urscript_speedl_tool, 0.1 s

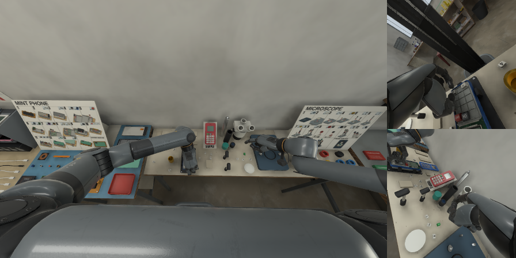R 333 624 290, -1 100 -1, -55 0 84, 0, tips 36 77 94, 30 110 121, 6 40 65, -13 37 60. L -10 722 232, 21 98 0, -16 3 99, 3, tips 17 -33 108, 25 -60 109, 6 -44 72, -13 -40 64. Base. Camera 757, 0 83 56, 100 0 0

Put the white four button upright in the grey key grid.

speedl(in_tool([0.000, 0.000, 0.000, 0.00, 0.00, 0.00]), a=5) # right
rq_move(255) # right
set_thumb([0.000, 0.000, 0.000]) # right
set_index([0.000, 0.000, 0.000]) # right
set_middle([0.000, 0.000, 0.000]) # right
set_ring([0.000, 0.000, 0.000]) # right
speedl(in_tool([0.000, 0.000, 0.000, 0.00, 0.00, 0.00]), a=5) # left
rq_move(248) # left
set_thumb([0.000, 0.000, 0.000]) # left
set_index([0.000, 0.000, 0.000]) # left
set_middle([0.000, 0.000, 0.000]) # left
set_ring([0.000, 0.000, 0.000]) # left
set_base([0.000, 0.000, 0.00])
